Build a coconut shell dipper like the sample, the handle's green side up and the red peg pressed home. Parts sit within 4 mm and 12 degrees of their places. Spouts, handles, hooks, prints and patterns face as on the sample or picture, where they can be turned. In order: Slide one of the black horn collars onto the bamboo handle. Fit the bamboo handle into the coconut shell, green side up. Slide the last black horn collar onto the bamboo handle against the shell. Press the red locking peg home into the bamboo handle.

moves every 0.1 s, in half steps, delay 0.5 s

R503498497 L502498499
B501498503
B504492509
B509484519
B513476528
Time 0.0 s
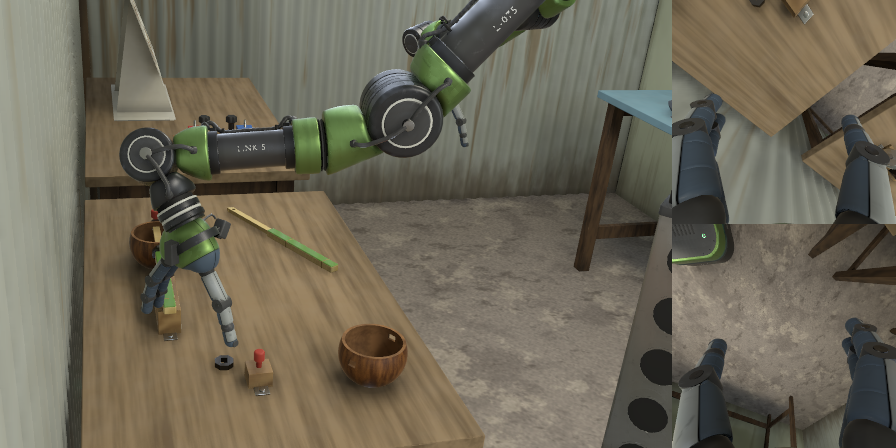C525 R574653732500600500417500555126t500425646i512574647m488574647e606563677 L460653497500600500583500445126t500575645i512426647m488426647e529579517

L504496507 B517468537
B522461545
B526456553
B529451560
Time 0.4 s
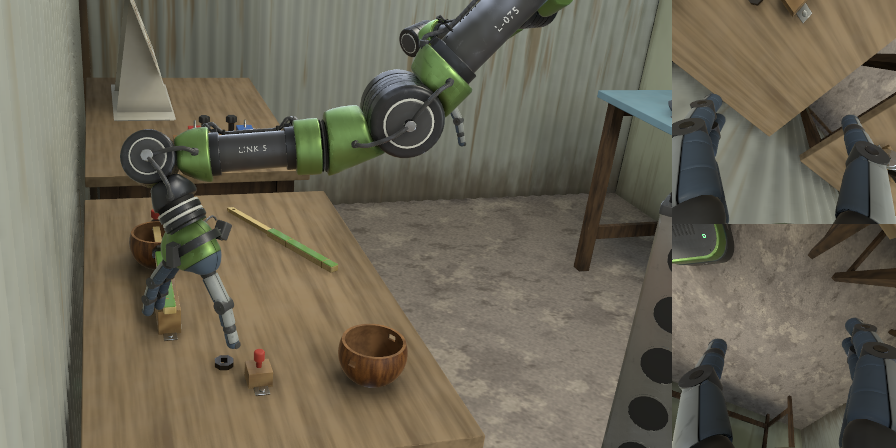C525 R572653732500600500416500554126t500425646i512574647m488574647e605563678 L461653496500600500584500446126t500575645i512426647m488426647e530578517

B531446565
B534443570
B536441573
B537439575
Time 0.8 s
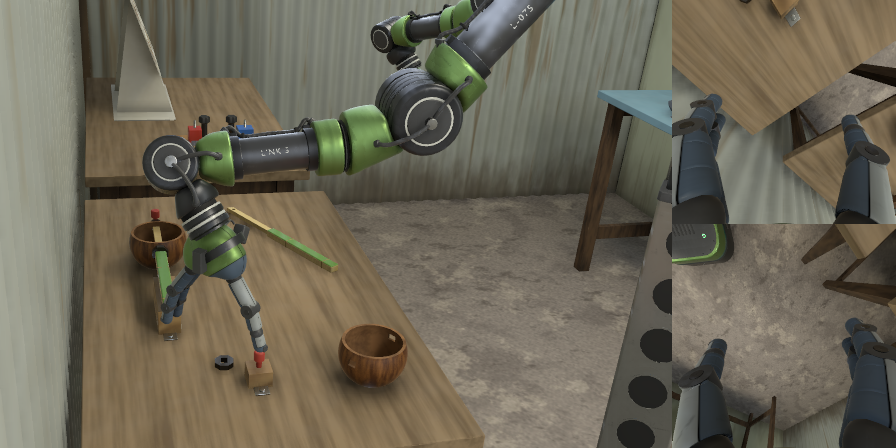C525 R553653741500600500410500544126t500425646i512574647m488574647e593562689 L471653493500600500590500456126t500575645i512426647m488426647e536579521

B537438575
B537438575
B536440573
B535442571
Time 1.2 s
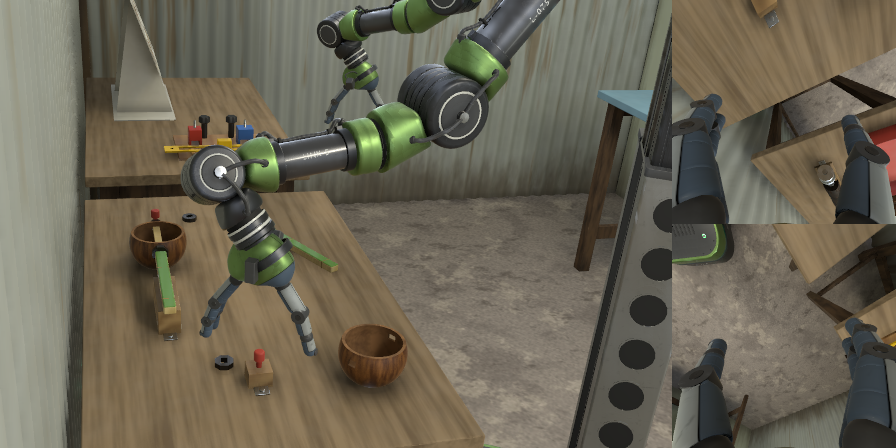C525 R520653748500600500403500525126t500425646i512574647m488574647e570562704 L487653489500600500597500474126t500575645i512426647m488426647e545578529

B533446566
B530450561
B526456554
B522461547
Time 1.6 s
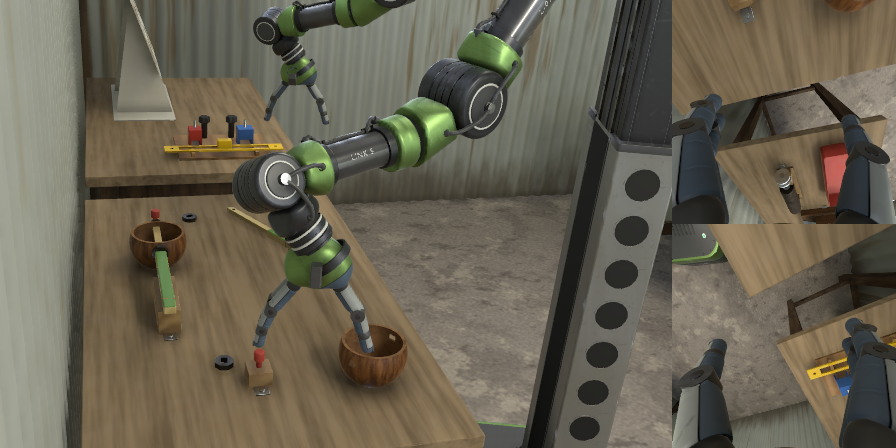C525 R481653749500600500400500504126t500425646i512574647m488574647e540562717 L506653489500600500600500496126t500575645i512426647m488426647e554578540

B518468539
B513475530
B509483521
B505490511
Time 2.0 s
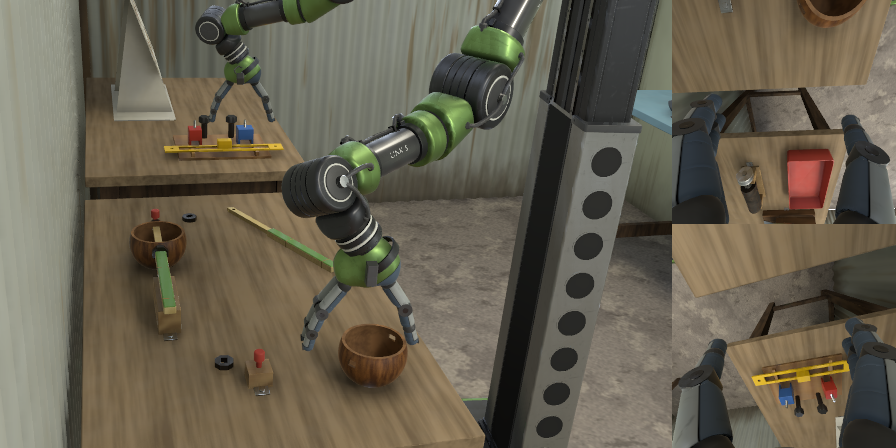C525 R448654743500600500401500485126t500425646i512574647m488574647e511563723 L522653492500600500599500515126t500575645i512426647m488426647e559579552

hold
hold
hold
hold
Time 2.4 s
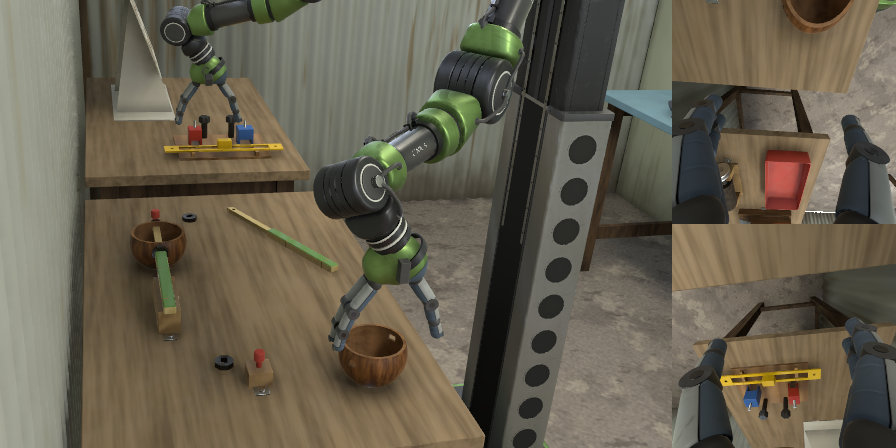C525 R430654737501600500403501474126t500425646i512574647m488574647e494563723 L530653495500600500597500526126t500575645i512426647m488426647e562579560

hold
hold
hold
hold
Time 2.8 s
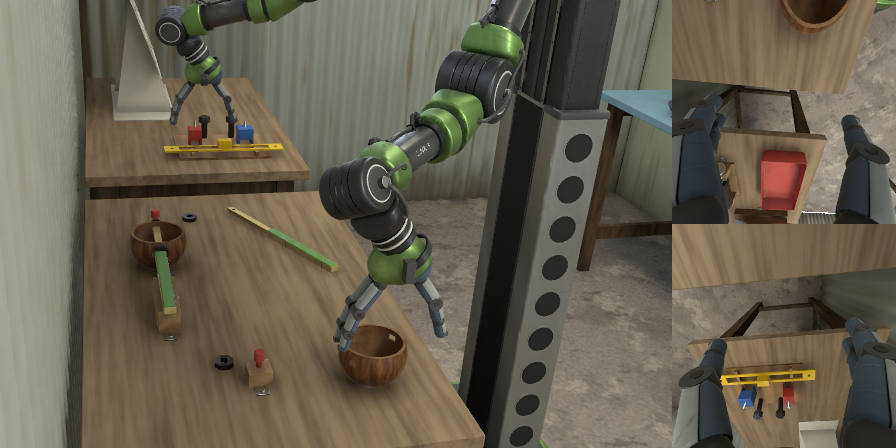C525 R429653736500600500404500473126t500425646i512574647m488574647e491563723 L532653495500600500596500527126t500575645i512426647m488426647e562579561

hold
hold
R504500501e494496500 L502502501
R504512501e494506500 L502512501e495510497
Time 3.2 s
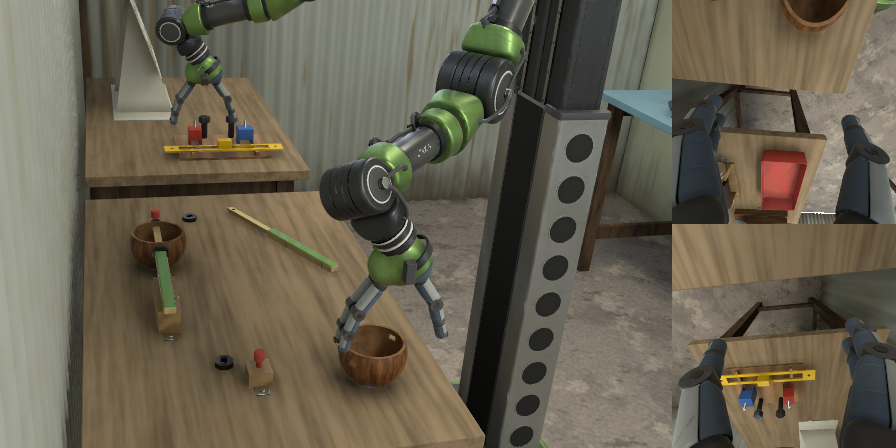C525 R429653735500600500404500473126t500425646i512574647m488574647e491563723 L532653495500600500596500527126t500575645i512426647m488426647e562579561

R504528501e494524500 L501528502e495528497
R504546501e490532501 L501546502e495540497
R502562501e478522502 L501562502e495546495
R502562501e476524502 L502564501e495550495
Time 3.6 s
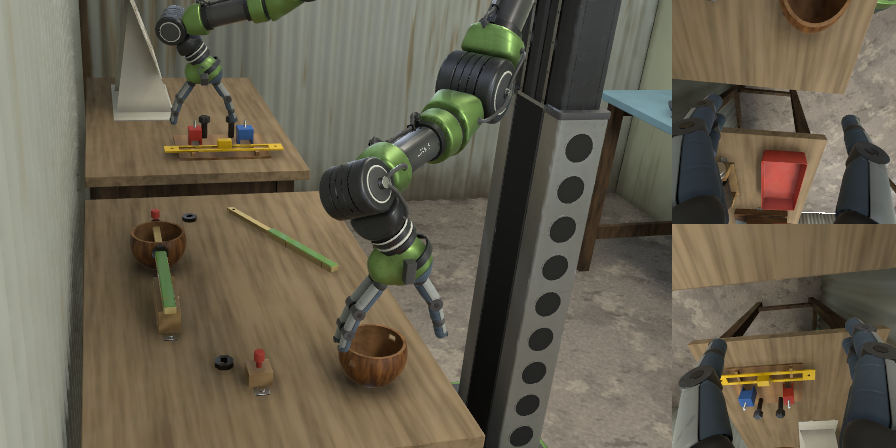C525 R429653736500600500404500473126t500425646i512574647m488574647e491563723 L532653495500600500596500527126t500575645i512426647m488426647e562579561

R504558501e485534500 L502560501e497550497
R504550501e496548499 L502552501e497550497
R506550500e496548499 L502552501e497550497
R506550500e494546500 L502550501e497550497
